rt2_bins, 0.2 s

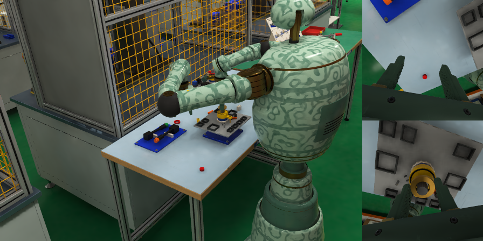R 364 94 164, 0 0 -100, 70 -72 0, 40. L 369 331 211, 1 1 -100, -48 -88 -1, 62. Base. Camera -819 1202 990, 71 -51 -49, -62 -78 -7

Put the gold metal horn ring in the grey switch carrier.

0 128 128 123 128 128 128 185 128 128 128 128 128 128 113 128 128 128
